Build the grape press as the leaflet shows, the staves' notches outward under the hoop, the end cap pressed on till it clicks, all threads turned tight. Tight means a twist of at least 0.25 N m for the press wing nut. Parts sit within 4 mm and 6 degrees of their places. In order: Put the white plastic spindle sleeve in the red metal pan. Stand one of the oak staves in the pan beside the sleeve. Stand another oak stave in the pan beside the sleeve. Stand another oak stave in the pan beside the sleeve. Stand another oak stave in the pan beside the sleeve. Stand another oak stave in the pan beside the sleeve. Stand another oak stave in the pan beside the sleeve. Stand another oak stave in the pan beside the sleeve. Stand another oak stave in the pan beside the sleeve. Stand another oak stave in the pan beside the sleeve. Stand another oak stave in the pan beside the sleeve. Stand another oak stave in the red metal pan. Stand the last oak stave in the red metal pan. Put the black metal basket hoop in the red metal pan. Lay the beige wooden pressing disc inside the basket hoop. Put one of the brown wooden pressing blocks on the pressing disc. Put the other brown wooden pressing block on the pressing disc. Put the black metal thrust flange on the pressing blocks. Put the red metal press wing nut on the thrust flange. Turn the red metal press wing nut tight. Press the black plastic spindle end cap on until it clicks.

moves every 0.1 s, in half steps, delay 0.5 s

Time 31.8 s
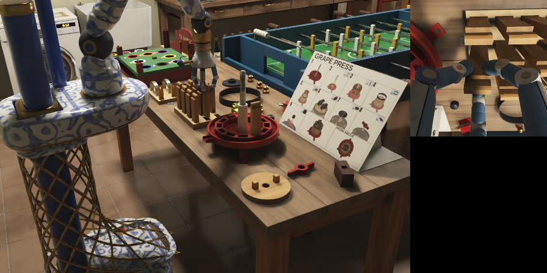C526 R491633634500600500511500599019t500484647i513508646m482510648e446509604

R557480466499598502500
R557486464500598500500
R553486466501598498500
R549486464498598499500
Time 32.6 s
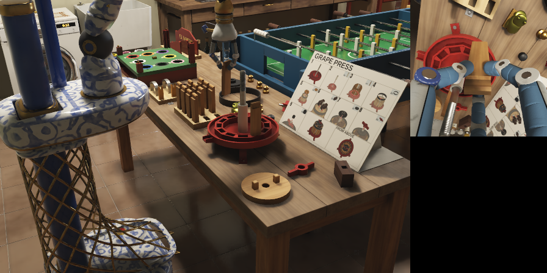C526 R512609622499600500597501523019t500484647i513508646m482510648e442507604

R537486453497596501500
R534486448497596501500
R530488446496596502500e527522492
R530488443498598503500
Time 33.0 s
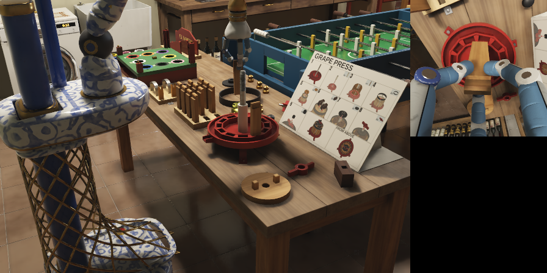C526 R522606614500600500587500451019t500484647i513509646m482510648e448510605

R526488440498598503500
R525496442498596503500
R525508442498596503500
R526532440501594503500
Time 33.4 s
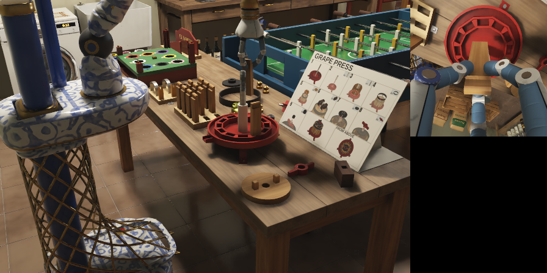C526 R530603603498600499532499405019t500484647i513509646m482510648e454515606

R526556445501588503500
R517576461501564503500
R510584478500536500500
R504570491500516500500
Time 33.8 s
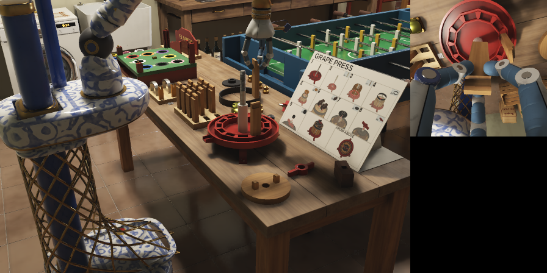C526 R536601590494600500459497409019t500484647i513509646m482510648e461521604

R501546498
R500524500498500499500
R499506502
hold
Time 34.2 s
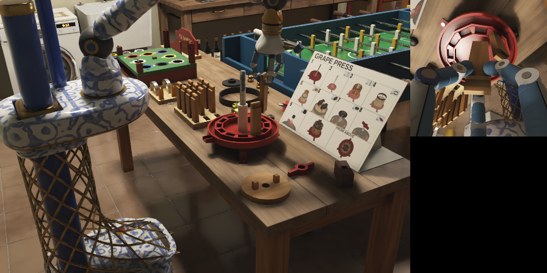C526 R541613579493600504414496449019t500484647i513509646m482510648e470531600

hold
R498506499501500496500
R497514498502498494500
R497518498501498496500
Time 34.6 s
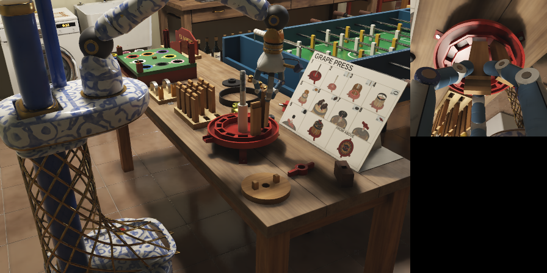C526 R542624578493600504410496456019t500484647i513509646m482510648e473535600

R500518500
R502524501
R500526500
R500516500
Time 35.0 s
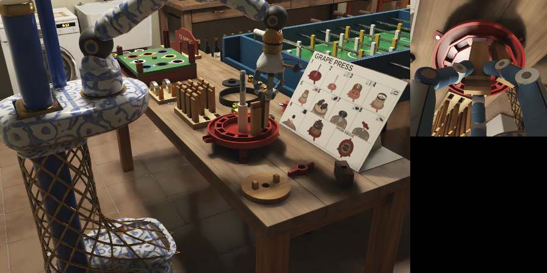C526 R542625578495600504410497456019t500484647i513509646m482510648e472534600

R500504500
hold
hold
Rt500499500i501500500m503499499
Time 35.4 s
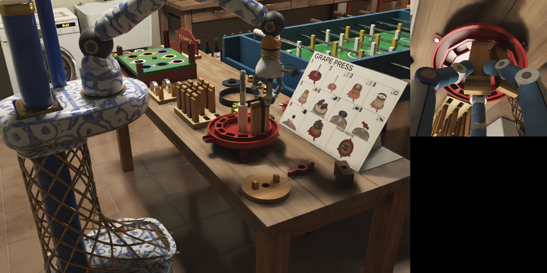C526 R542629578496600504411499455019t500484647i513509646m482510648e472535599

Rt500499500i499500500m501500500
Ri501501500m499500500
Rt500499500i501501500m498501500
Rt500498500i502502500m498501500
Rt500497500i503502500m498502500
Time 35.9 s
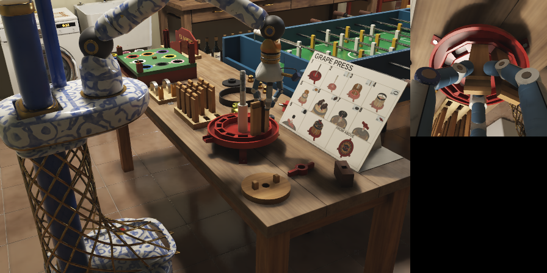C526 R542631578496600504411499455020t500484647i514508646m482510648e473536599

Rt500491500i508504500m495503499
R500498500t500491500i508504500m495503498
R500494500i507503500m497502498
R500476500
R499456502
R495426504500494500500
R491402506500484500500e471460497
